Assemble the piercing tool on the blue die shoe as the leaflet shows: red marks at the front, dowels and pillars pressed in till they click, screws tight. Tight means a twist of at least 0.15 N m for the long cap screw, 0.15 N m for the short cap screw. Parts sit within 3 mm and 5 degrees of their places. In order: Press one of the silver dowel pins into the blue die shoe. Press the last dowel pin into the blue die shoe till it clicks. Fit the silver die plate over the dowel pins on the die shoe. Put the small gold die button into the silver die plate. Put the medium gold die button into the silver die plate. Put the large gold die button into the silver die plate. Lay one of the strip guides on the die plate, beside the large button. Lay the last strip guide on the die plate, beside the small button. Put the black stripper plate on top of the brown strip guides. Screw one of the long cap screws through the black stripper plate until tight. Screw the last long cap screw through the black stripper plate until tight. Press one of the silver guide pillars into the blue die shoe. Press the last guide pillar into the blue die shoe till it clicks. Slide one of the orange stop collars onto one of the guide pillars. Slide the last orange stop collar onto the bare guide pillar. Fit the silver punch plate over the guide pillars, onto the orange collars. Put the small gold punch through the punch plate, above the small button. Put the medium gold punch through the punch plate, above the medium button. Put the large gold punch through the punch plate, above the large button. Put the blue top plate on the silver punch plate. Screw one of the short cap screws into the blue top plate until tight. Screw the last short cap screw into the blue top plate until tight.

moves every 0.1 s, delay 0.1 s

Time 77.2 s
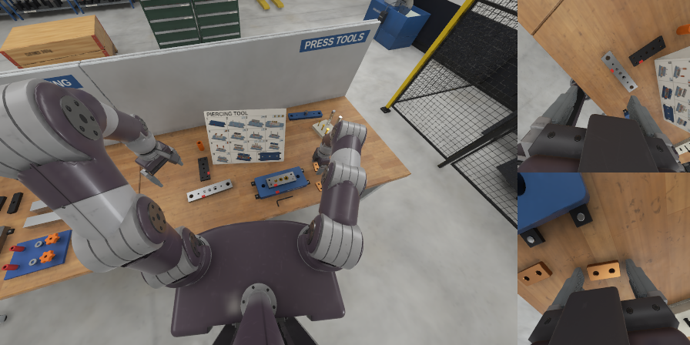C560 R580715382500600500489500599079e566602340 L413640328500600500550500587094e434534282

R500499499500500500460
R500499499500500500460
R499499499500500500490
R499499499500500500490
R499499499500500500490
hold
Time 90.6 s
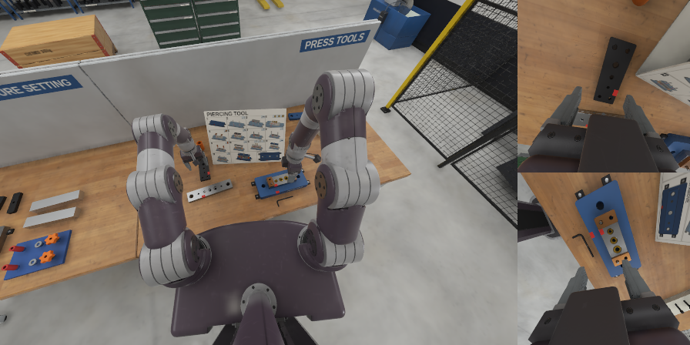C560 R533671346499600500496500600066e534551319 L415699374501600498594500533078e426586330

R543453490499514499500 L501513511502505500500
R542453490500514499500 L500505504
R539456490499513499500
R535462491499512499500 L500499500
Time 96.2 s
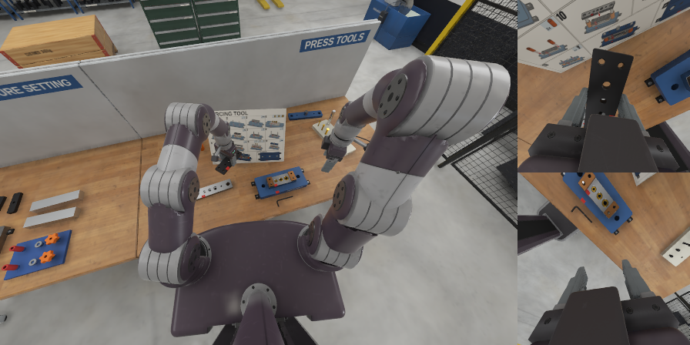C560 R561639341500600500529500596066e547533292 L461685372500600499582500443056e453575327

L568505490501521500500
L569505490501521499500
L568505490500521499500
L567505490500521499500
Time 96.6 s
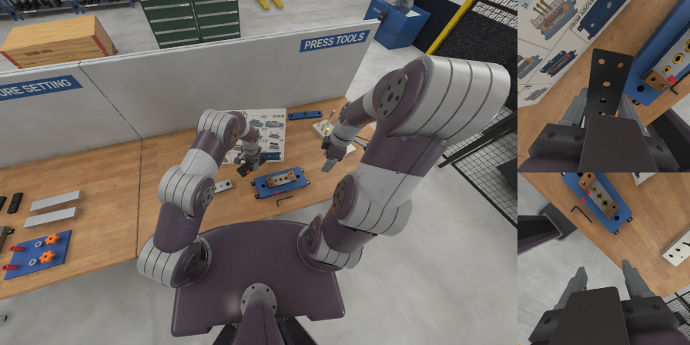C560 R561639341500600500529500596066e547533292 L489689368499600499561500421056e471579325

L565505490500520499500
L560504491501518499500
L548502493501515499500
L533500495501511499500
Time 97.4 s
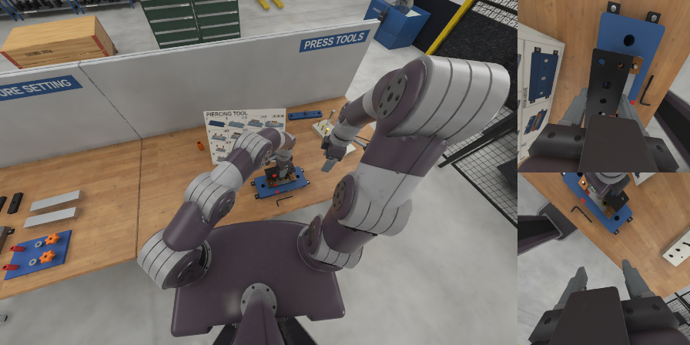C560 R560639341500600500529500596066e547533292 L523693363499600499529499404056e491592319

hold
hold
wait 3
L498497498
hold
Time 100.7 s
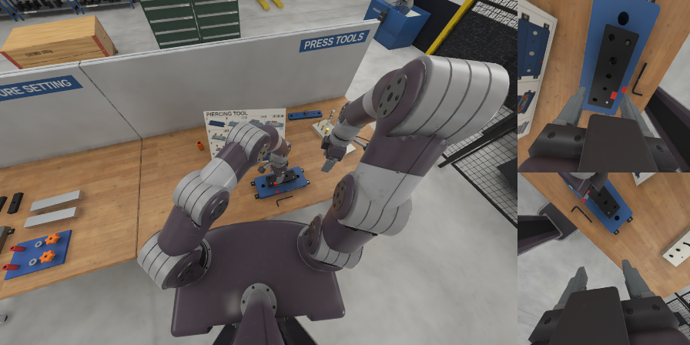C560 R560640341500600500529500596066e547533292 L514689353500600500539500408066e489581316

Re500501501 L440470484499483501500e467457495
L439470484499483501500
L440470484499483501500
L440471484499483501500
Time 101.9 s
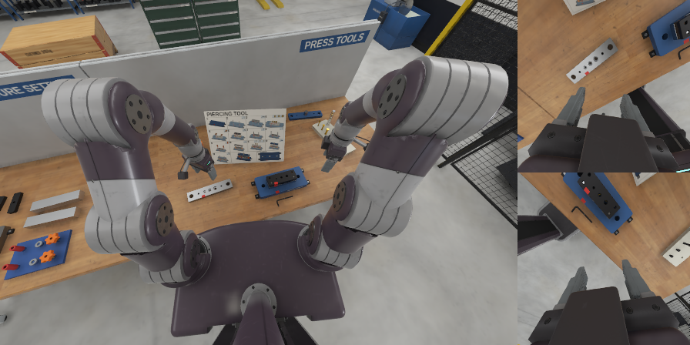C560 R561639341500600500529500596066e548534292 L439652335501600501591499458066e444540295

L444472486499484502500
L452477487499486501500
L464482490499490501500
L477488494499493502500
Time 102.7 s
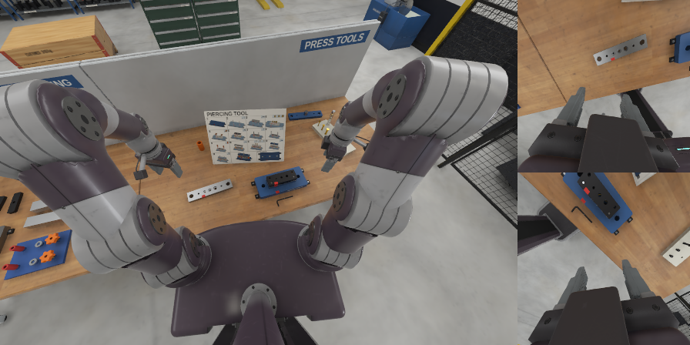C560 R561639341500600500529500596066e548534292 L413639329500600500599500483066e434535283

hold
B500498501
B500492506
B500484512
B500476518
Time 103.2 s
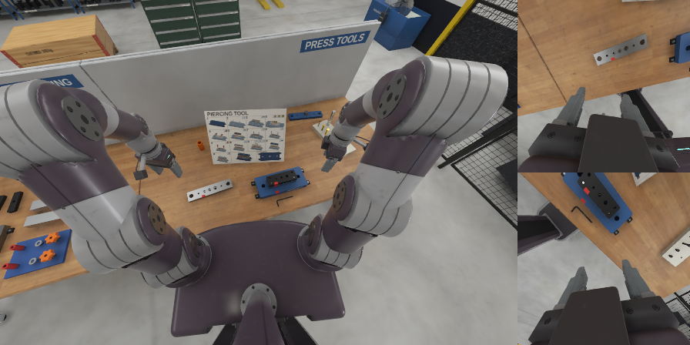C560 R561639341500600500529500596066e549534293 L414639329500600500599500483066e436535283

B500467523
B500459529
B501452535
B501446540
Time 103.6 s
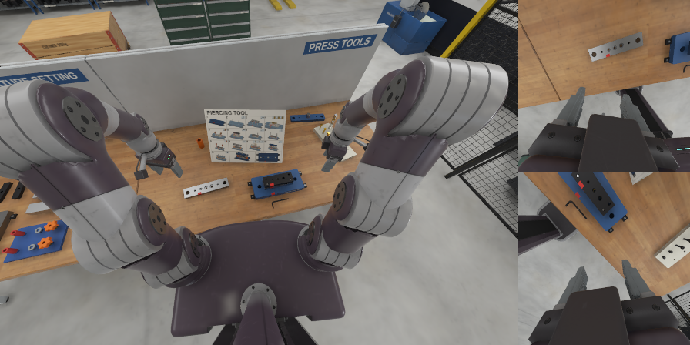C560 R561639341500600500529500596066e549534293 L414639329500600500599500483066e436534283

B502441543
B502437546
B502433549
B502430551
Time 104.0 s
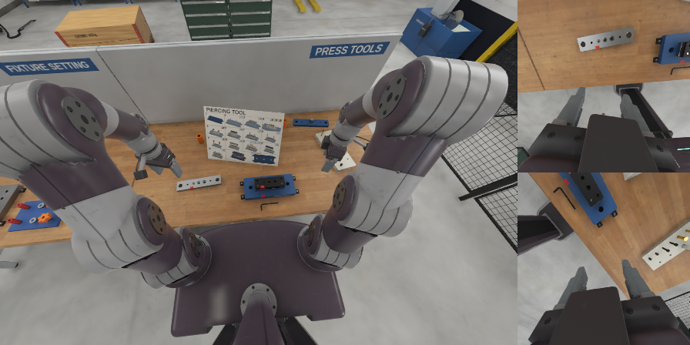C560 R561639341500600500529500596066e548534293 L413639329500600500599500483066e435535283

B502429551
B502428552
B503429552
B503431551
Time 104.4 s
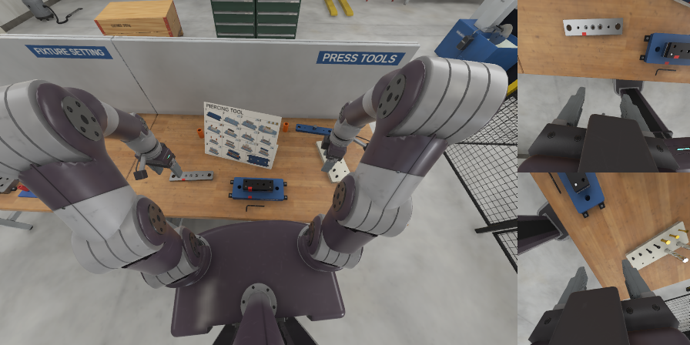C560 R561639341500600500529500596066e547534293 L413639329500600500599500483066e434534283

B502434548
B501437546
B501442542
B501449537
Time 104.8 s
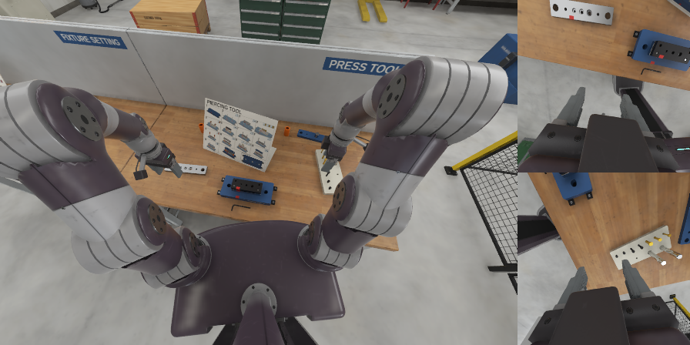C560 R560640341500600500529500596066e547534292 L413639329500600500599500483066e434534283

B501455533
B501462528
B501469522
B500477516
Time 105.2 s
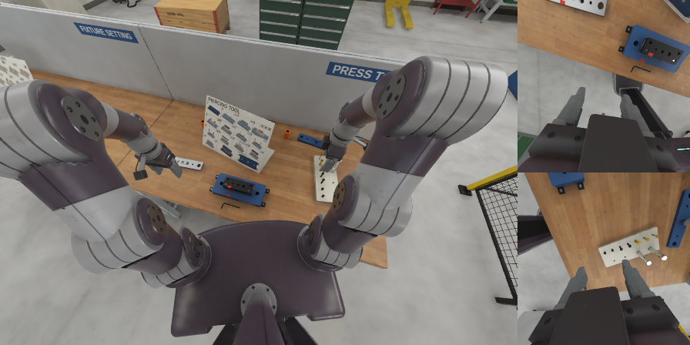C560 R560640341500600500529500596066e546534293 L413639329500600500599500483066e433535283

B500487510
B500495504
hold
hold
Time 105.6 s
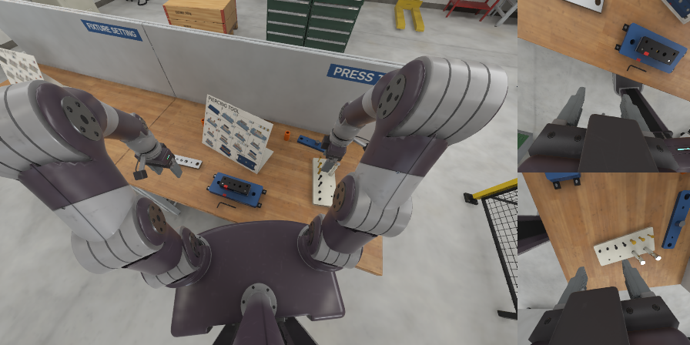C560 R560640341500600500529500596066e546534292 L412639329500600500599501483066e433534283

hold
hold
R502501499500500500463
R503507501500499500500
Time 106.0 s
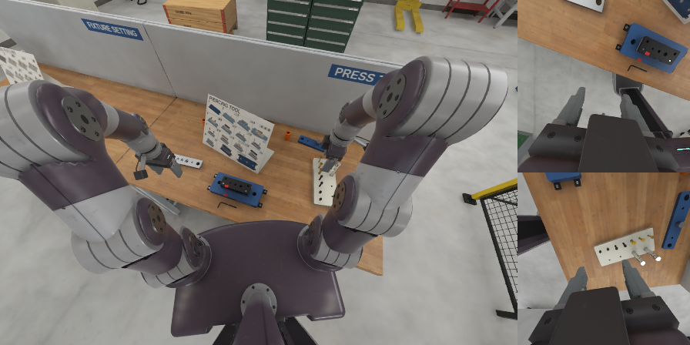C560 R561639341500600500529500596066e548534292 L413639329500600500599500483066e435534283

R505516505500498500500
R511531510500496500500
R516545515501495500500
R518553518501494500500
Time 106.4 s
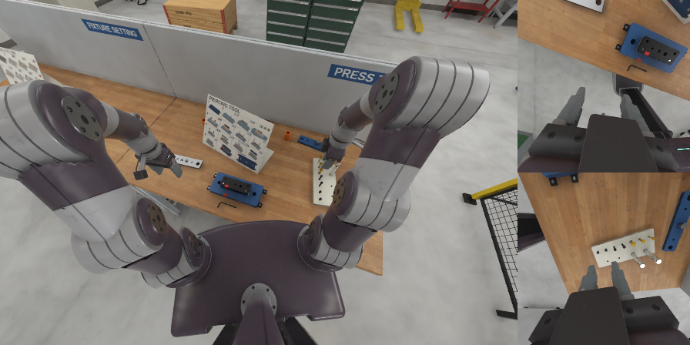C560 R563647344500600499526501597029e551537300 L413639329500600500599500483066e435534283

R519555518501493500500
R520556518501493500500
R519554517501494499500
R518551516502494499500
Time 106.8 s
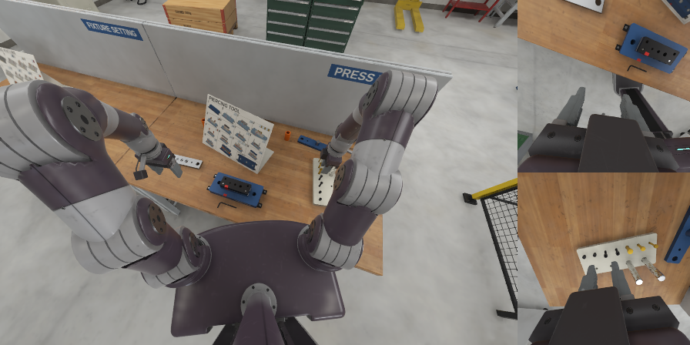C560 R571671351499600499517501599029e560553318 L413639329500600500599500483066e434534282

R516545514502495499500
R512535511501496499500
R508524508501497500500
R504512504
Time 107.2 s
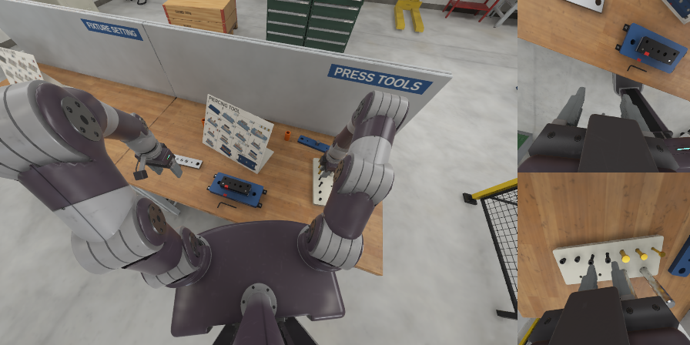C560 R577690357499600499509501600029e566570328 L413639329500600500599500483066e434534282

R502504501
R501500500501500499500
R500499499
hold
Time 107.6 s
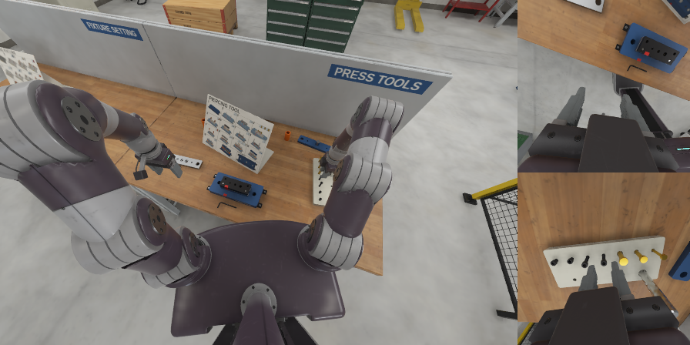C560 R579694359499600500508500600029e568574330 L413639329500600500599500483066e434534282

hold
R500507499
R499515499499499500500
R499517500
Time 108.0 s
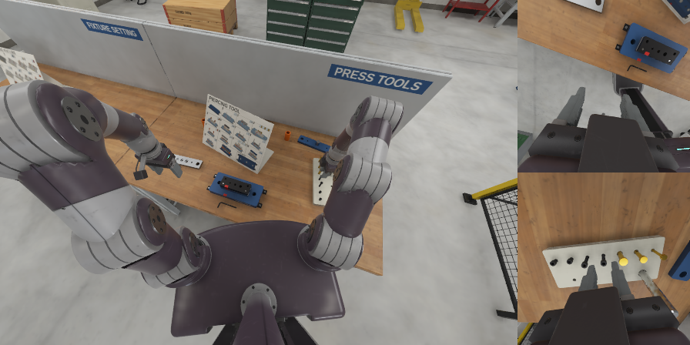C560 R579695359499600500508500600029e568575330 L413639329500600500599500483066e434534282

R500514500
R500507499
hold
hold
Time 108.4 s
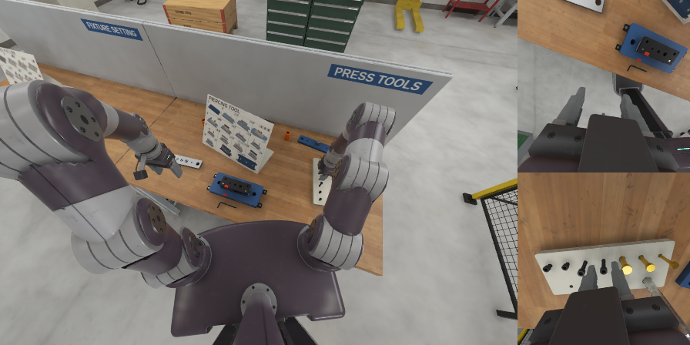C560 R579701359499600499507501600029e568580332 L413639329500600500599500483066e434534282

R499499499501500500471
hold
hold
R500499499
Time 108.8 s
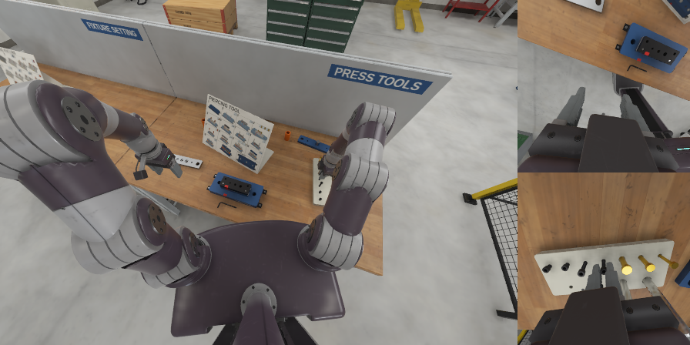C560 R579701359499600500507500600012e568580332 L413639329500600500599500483066e434534282

hold
hold
R500493499
R500487499
R499484499
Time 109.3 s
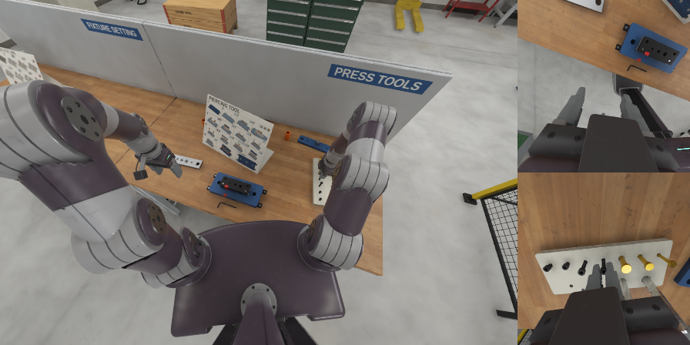C560 R579699359499600500507500600012e568579332 L413639329500600500599500483066e434534282

R495484498499499500500
R483483498500492500500
R468483498500483500500
R452481498500476500500
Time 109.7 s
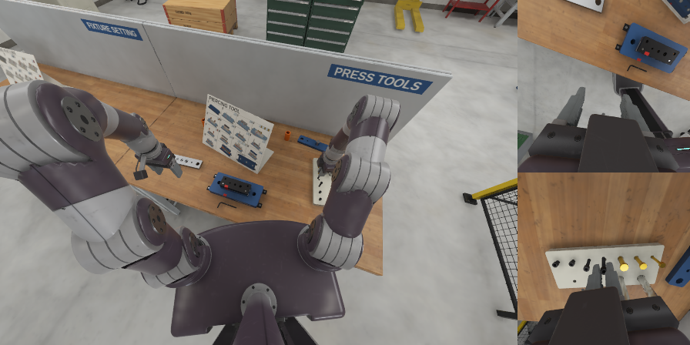C560 R574693359500600500499500600012e565573330 L413639329500600500599500483066e434534282

R441478497500471500500
R436478496500468500500
R435480496499467501500
R435485496499468501500
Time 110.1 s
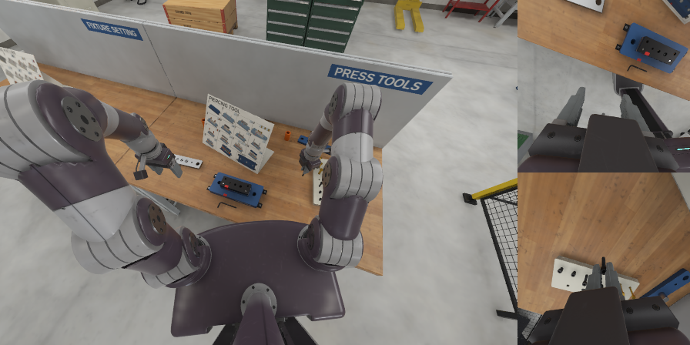C560 R550684358501600500457500590012e549564329 L413639329500600500599500483066e435534282

R434490496500469501500
R433494497500468502500
R433497497499468502500
R433499496499468501500
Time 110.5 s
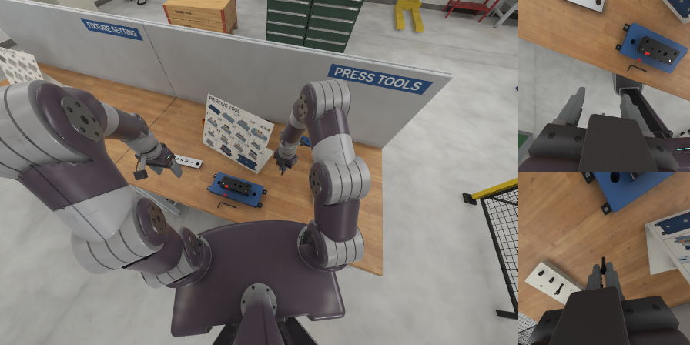C560 R522680357501600500421501561012e530560326 L413639329500600500599500483066e435534282

R432500496500467501500
R431499497501468502500
R431499497500468502500
R432499497500468501500
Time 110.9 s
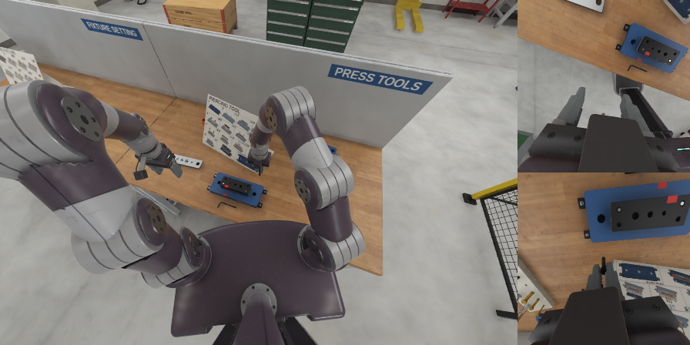C560 R493680356501600500402501518012e513563323 L413639329500600500599500483066e435534282

R433500497500468501500
R435500497500469501500
R440499497500471502500
R452499497500477502500
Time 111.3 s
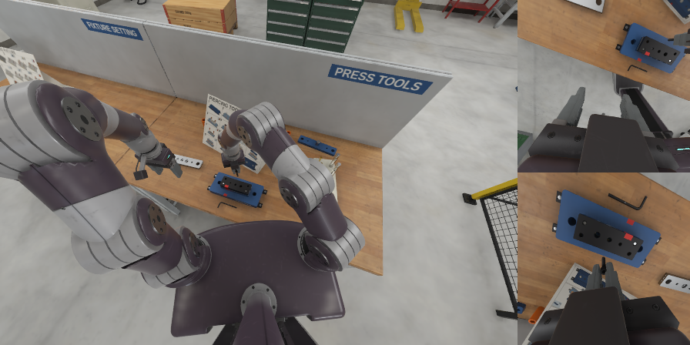C560 R465680355501600500404501473012e497570319 L413639329500600500599500483066e435534282

R466499497500484501500
R482499499500491501500
R493500500500496501500
hold
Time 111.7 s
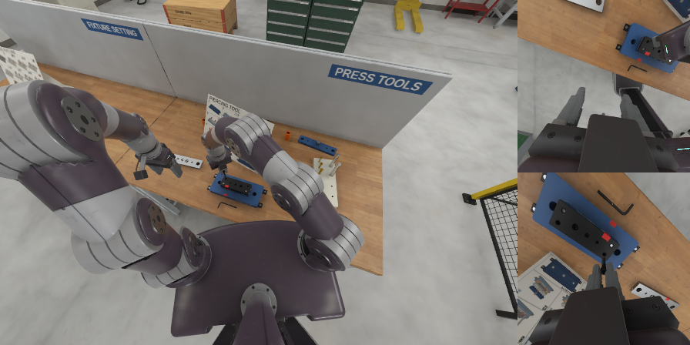C560 R453680354501600499412500453012e490576317 L414639329500600500599500483066e435534282

hold
hold
R501504497
R502509495
R502511496
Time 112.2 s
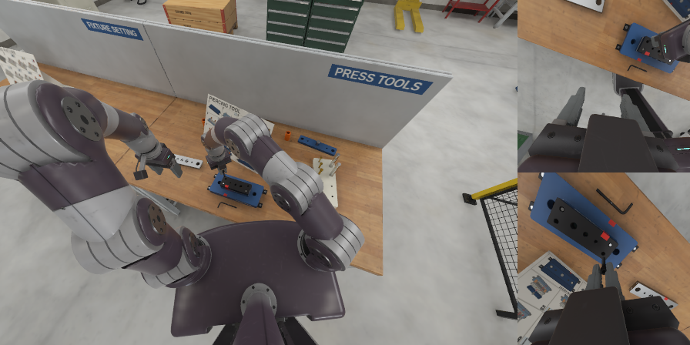C560 R452681354500600499412500453012e489577317 L413639329500600500599500483066e435534282

R502511498
R501514499
R501518499
R501520499
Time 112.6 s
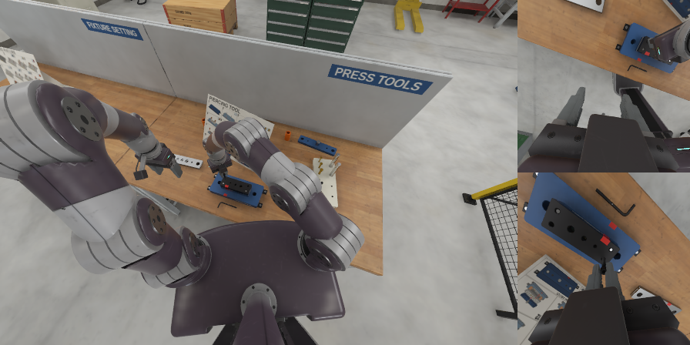C560 R453688353500600499412500453012e488582319 L413639329500600500599500483066e435534282

R501519500
R501515499
R501509499
R501504499
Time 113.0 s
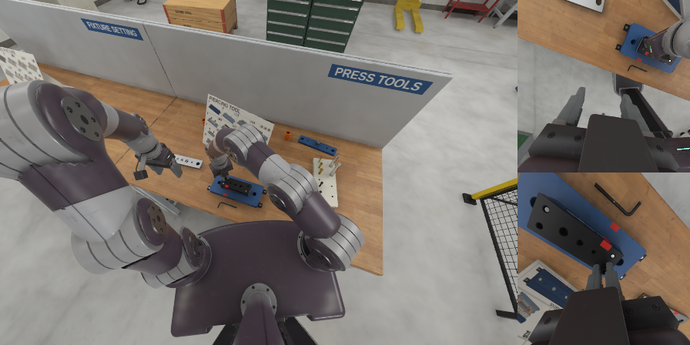C560 R453695353500600499412500453012e487587319 L413639329500600500599500483066e435534282

R502499500500500500500
hold
hold
hold
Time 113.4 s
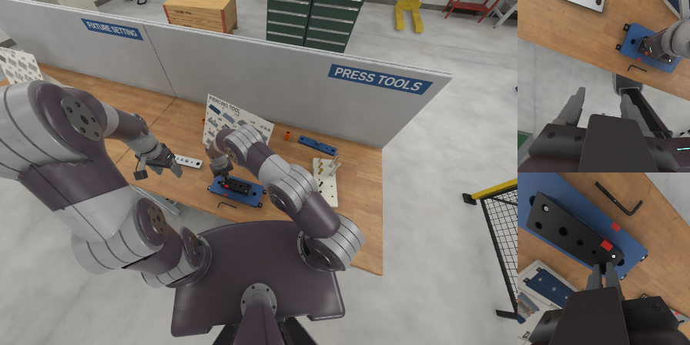C560 R453695354501600500412501453012e487587320 L413639329500600500599500483066e435534282

hold
R501498498
hold
R501499498
R501502499
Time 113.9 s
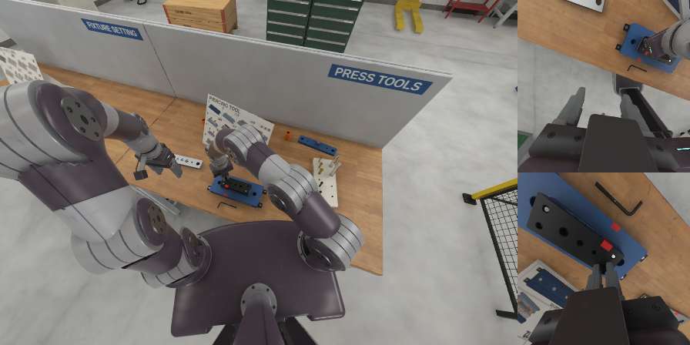C560 R453695354501600500412501453012e487587319 L413639329500600500599500483066e435534282

R501503499
R501503499
hold
hold
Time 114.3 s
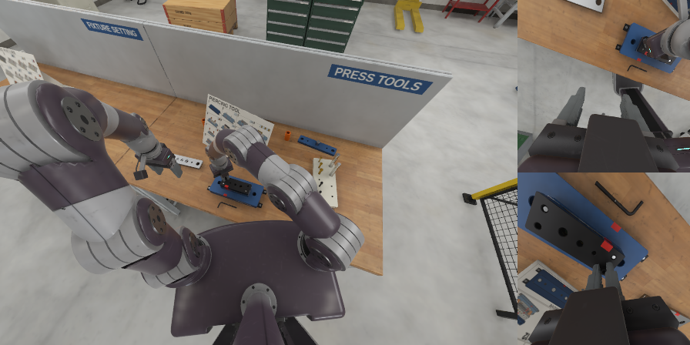C560 R453696354501600500412501453012e487588320 L413639329500600500599500483066e435534282

hold
R501502499500523500500
R501502499500546500500
R501502499500555501500
R501501499500556501500
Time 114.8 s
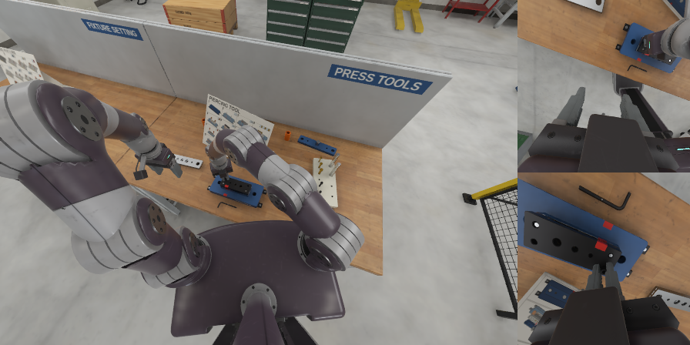C560 R453696354501600500401501484012e487588320 L413639329500600500599500483066e435534283

R501501499500556500500
R501501499500556500500
R501501499500556500500
R501501499500557500500
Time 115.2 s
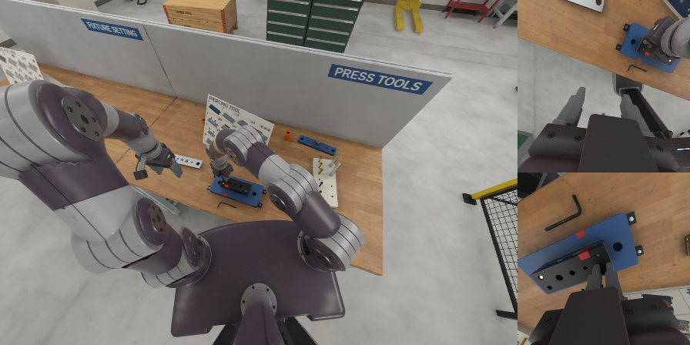C560 R453696354500600500421500561012e487588320 L413639329500600500599500483066e435534283

R501501499501557500500
R501501499500556500500
R501501499500555500500
R501501499500556500500
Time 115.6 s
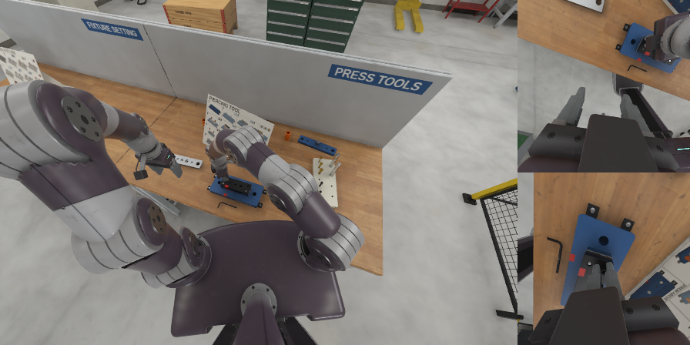C560 R453696354501600500501500600012e487588320 L413639329500600500599500483066e435534283

R501501498500556500500
R501501498500556500500
R501501498501556500500
R501501498501556500500
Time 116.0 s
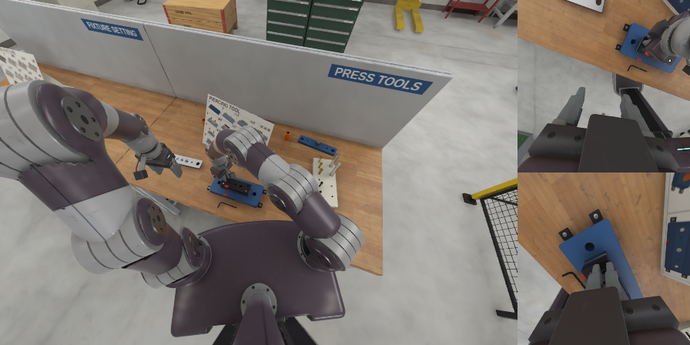C560 R453696354501600499567500574012e487588320 L413639329500600500599500483066e435534282

R501501498500556501500
R501501498500556501500
R501501498500556500500
R501501498500556500500
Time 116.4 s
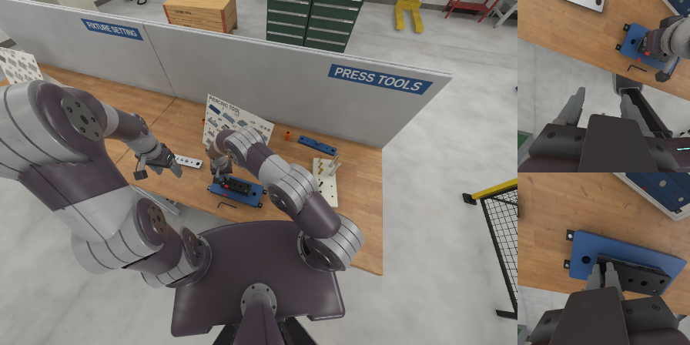C560 R453696354501600500600499501012e487588319 L413639329500600500599500483066e435534282

R501501498500556501500
R501501498500556501500
R501501498500557500500
R501501498501556500500
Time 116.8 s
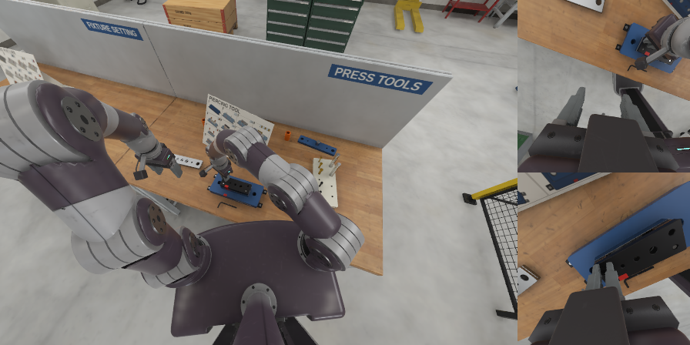C560 R453696354501600500569499427012e487588319 L413639329500600500599500483066e435534282

R501501498501556500500
R500500498500556501500
R500500498500556501500
R500500499500553500500
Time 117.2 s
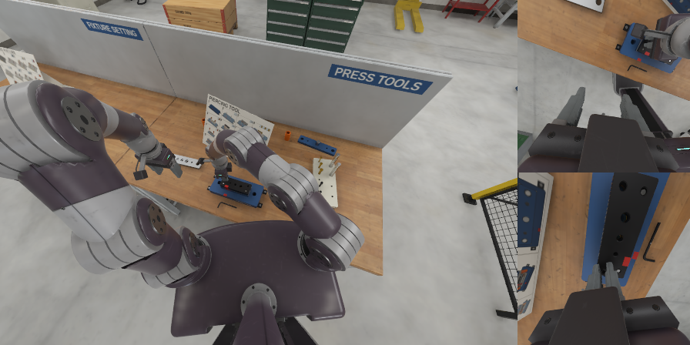C560 R453696354501600500494500400012e487588319 L413639329500600500599500483066e435534282

R501500499500533500500
R501500499501513500500
hold
hold
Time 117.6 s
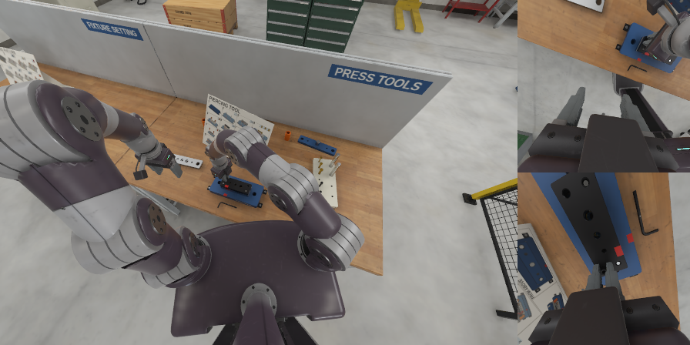C560 R453696354501600500446500416012e487588319 L413639329500600500599500483066e435534282

R500500499500500500510
R500500499500500500508
hold
hold
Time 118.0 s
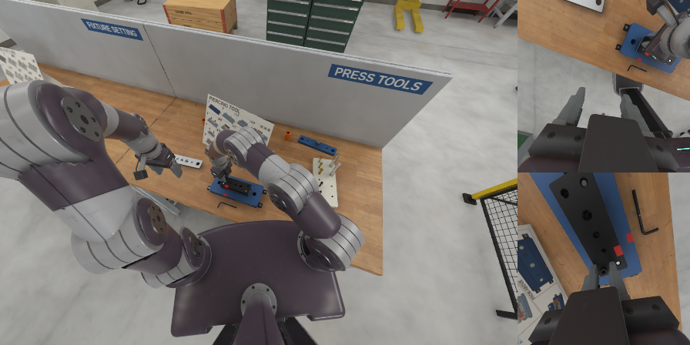C560 R453696354501600500446500416020e487589319 L413639329500600500599500483066e435534282

R502499499500498501500
R502497499500492501500
R501495499500483500500
R501495499500467500500
